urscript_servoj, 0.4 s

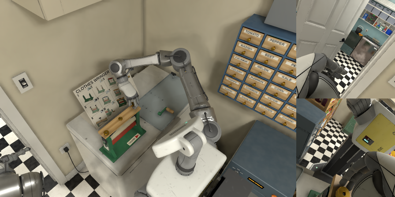R joints 109 55 -108 82 -34 100 46, 532 -166 247, 0 2 -100, -99 15 0, 31, tips 15 27 134, 26 74 135, 7 74 135, -11 44 68. L joints 31 52 22 129 52 -94 98, 606 421 376, 62 -65 -44, -69 -72 7, 104, tips 9 10 133, 25 -112 135, 6 -113 135, -11 -113 131. Torso joints 678. Base. Camera -74 334 1124, 47 -49 -73, -71 -70 1
servoj([1.8988, 0.9546, -1.8851, 1.4264, -0.5865, 1.7439, 0.8025]) # right
rq_move(179) # right
set_thumb([0.015, 0.027, 0.134]) # right
set_index([0.026, 0.074, 0.135]) # right
set_middle([0.007, 0.074, 0.135]) # right
set_ring([-0.011, 0.044, 0.068]) # right
servoj([0.5377, 0.9030, 0.3840, 2.2513, 0.8990, -1.6340, 1.7186]) # left
rq_move(0) # left
set_thumb([0.009, 0.010, 0.133]) # left
set_index([0.025, -0.112, 0.135]) # left
set_middle([0.006, -0.113, 0.135]) # left
set_ring([-0.011, -0.113, 0.131]) # left
set_torso([0.678])
set_base([0.000, 0.000, 0.0000])

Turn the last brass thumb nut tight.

servoj([2.0617, 0.8106, -1.9931, 1.4737, -0.8758, 1.8755, 0.0743]) # right
rq_move(178) # right
set_thumb([0.014, 0.026, 0.134]) # right
set_ring([-0.011, 0.044, 0.071]) # right
servoj([0.5362, 0.9025, 0.3864, 2.2526, 0.9007, -1.6337, 1.7181]) # left
